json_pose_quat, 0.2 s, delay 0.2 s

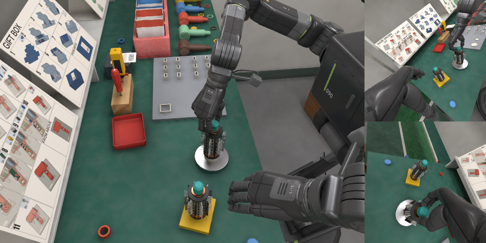R 477 5 191, -17 -14 -98, 75 63 -22, 22, tips 14 28 124, 24 65 125, 6 64 125, -10 43 56, -22 42 51. L 467 339 333, -11 -15 -98, -80 60 0, 96, tips 15 12 123, 21 -106 124, 4 -106 125, -13 -107 122, -28 -104 102. Base. Camera 654 557 840, -10 -67 -74, -98 18 -3
{"right": {"position": [0.477, 0.005, 0.191], "rotation": [0.048, -0.421, -0.900, 0.099], "gripper": 0.022, "thumb": [0.014, 0.028, 0.124], "index": [0.024, 0.065, 0.125], "middle": [0.006, 0.064, 0.125], "ring": [-0.010, 0.043, 0.056], "little": [-0.022, 0.042, 0.051]}, "left": {"position": [0.467, 0.339, 0.333], "rotation": [0.081, 0.444, -0.892, 0.042], "gripper": 0.096, "thumb": [0.015, 0.012, 0.123], "index": [0.021, -0.106, 0.124], "middle": [0.004, -0.106, 0.125], "ring": [-0.013, -0.107, 0.122], "little": [-0.028, -0.104, 0.102]}, "base": [0.000, 0.000, 0.000]}

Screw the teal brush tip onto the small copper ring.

{"right": {"position": [0.475, 0.003, 0.189], "rotation": [0.089, -0.782, -0.613, 0.071], "gripper": 0.007, "thumb": [0.017, 0.045, 0.120], "index": [0.022, 0.057, 0.123], "middle": [0.006, 0.056, 0.122], "ring": [-0.011, 0.042, 0.056]}, "left": {"position": [0.466, 0.339, 0.333]}}
